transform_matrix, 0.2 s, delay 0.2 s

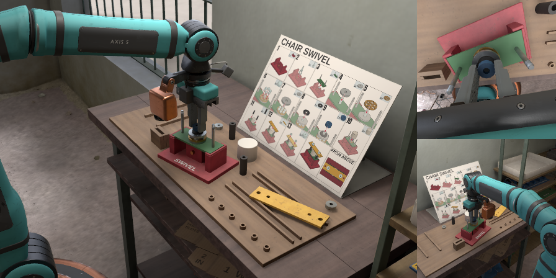R 518 -141 124, 0 0 -100, -3 -100 0, 25. Camera -212 -989 757, 57 63 -52, 74 -67 0
matrix: 1.000 -0.032 0.001 0.518 -0.032 -1.000 0.001 -0.141 0.001 -0.001 -1.000 0.124; gripper: 0.025

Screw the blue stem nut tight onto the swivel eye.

matrix: 0.996 -0.084 0.000 0.518 -0.084 -0.996 0.001 -0.141 0.000 -0.001 -1.000 0.124; gripper: 0.017
